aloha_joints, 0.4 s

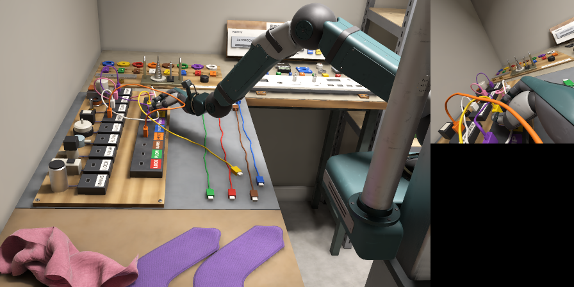R joints -48 61 83 -36 75, 556 604 65, 5 92 -38, 100 -5 2, 5, tips 16 33 124, 16 61 126, 7 45 64. Torso joints 626. Base. Camera -633 523 608, 87 -9 -49, -7 -100 6
[-0.836, 1.062, 1.443, -0.633, 1.314, 0.06, 0.016, 0.033, 0.124, 0.016, 0.061, 0.126, 0.007, 0.045, 0.064, 0.626, 0.000, 0.000, 0.000]

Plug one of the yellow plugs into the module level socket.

[-0.837, 1.069, 1.435, -0.626, 1.312, 0.00, 0.017, 0.040, 0.122, 0.017, 0.053, 0.124, 0.007, 0.045, 0.063, 0.626, 0.000, 0.000, 0.000]
